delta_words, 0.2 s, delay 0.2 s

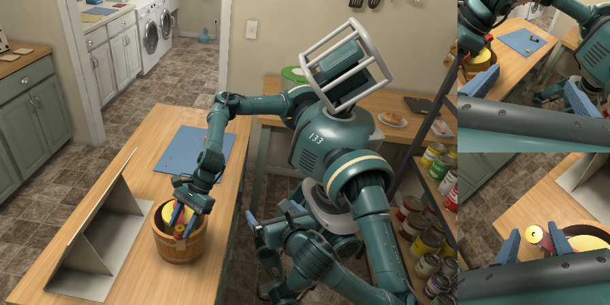R -96 701 569, -38 80 -47, -77 1 64, 48. L 144 580 537, -23 35 91, 96 -8 27, 110. Base. Camera 1772, 4 60 80, 100 -6 0

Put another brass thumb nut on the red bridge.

R right 2 up 34 away 11 tipaway 2 ccw 1 L right 0 B500500500
